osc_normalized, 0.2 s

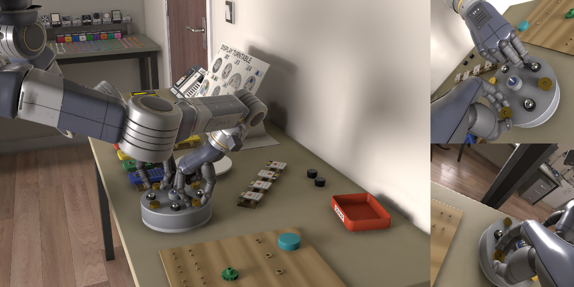R 461 -44 64, 0 0 -100, -98 18 0, 15, tips 16 32 123, 24 63 125, 6 61 124, -10 42 56, -22 41 51. L 377 58 65, 0 -1 -100, -98 18 0, 15, tips 15 -31 124, 24 -62 125, 6 -61 124, -10 -42 56, -22 -42 51. Base. Camera 345 -1062 596, 15 92 -36, 99 -17 -2

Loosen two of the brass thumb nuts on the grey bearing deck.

[0.000, 0.000, 0.000, -0.002, 0.005, 0.265, 0.99, 0.000, 0.000, 0.000, 0.000, 0.000, 0.000, 0.000, 0.000, 0.000, 0.000, 0.000, 0.000, 0.000, 0.000, 0.000, -0.003, 0.001, 0.002, -0.005, -0.004, 0.268, 0.99, 0.000, 0.008, 0.004, 0.001, -0.008, 0.002, 0.000, 0.000, 0.000, 0.000, 0.000, 0.000, 0.000, 0.000, 0.000, 0.000, 0.000, 0.000]
